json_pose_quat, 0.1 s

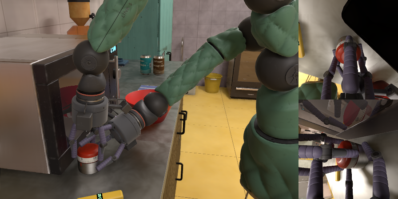R 171 635 939, -32 89 -33, 87 14 -47, 72. L 170 634 953, 11 8 -99, 79 60 14, 61. Camera -406 693 1304, 87 -34 -35, -36 -93 0
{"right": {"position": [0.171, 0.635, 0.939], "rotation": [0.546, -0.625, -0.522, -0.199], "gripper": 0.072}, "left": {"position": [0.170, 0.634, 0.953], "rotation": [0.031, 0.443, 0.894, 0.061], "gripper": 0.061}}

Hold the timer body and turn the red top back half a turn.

{"right": {"position": [0.171, 0.636, 0.939], "rotation": [0.546, -0.624, -0.521, -0.201], "gripper": 0.066}, "left": {"position": [0.171, 0.633, 0.952], "rotation": [0.023, 0.326, 0.943, 0.064], "gripper": 0.056}}
